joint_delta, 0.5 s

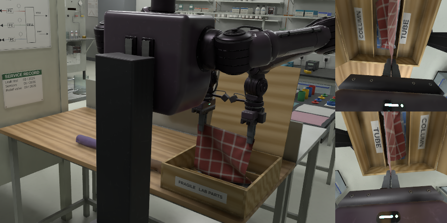R joints 104 40 -122 115 -65 0 72, 412 -171 1084, 0 -1 -100, 100 0 0, 2. L joints 102 15 -118 105 -64 5 88, 413 38 1084, 0 2 -100, -100 0 0, 2. Torso joints 942. Base. Camera -807 -627 1544, 79 54 -28, 58 -82 4

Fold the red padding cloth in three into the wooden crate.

R543480511454468563477498 L534466517435454564470498 T501 B500500500
